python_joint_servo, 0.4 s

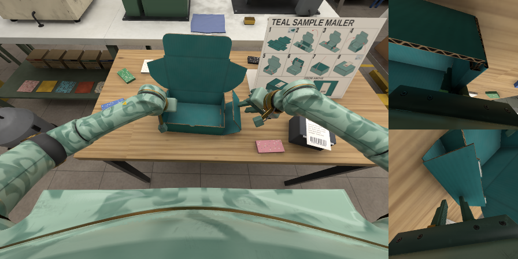R joints 35 54 -48 121 66 -71 -79, 461 -197 928, 47 35 -81, 32 79 53, 29. L joints 45 30 -64 108 50 -98 -90, 496 114 885, 54 -4 -84, 8 100 0, 9. Torso joints 371. Base. Head 0 62. Camera 117 0 1389, 47 0 -88, 0 -100 0
right.servo_j([0.604, 0.949, -0.837, 2.109, 1.157, -1.243, -1.372])
right.gripper.move(0.029)
left.servo_j([0.781, 0.520, -1.121, 1.883, 0.873, -1.713, -1.565])
left.gripper.move(0.009)
torso.move(0.371)
base.move(0.000, 0.000, 0.000)
head.move(-0.002, 1.081)

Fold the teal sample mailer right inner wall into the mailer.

right.servo_j([0.662, 0.835, -0.900, 2.147, 0.994, -1.343, -1.421])
left.servo_j([0.764, 0.520, -1.136, 1.872, 0.795, -1.662, -1.561])
left.gripper.move(0.000)
head.move(-0.004, 1.080)
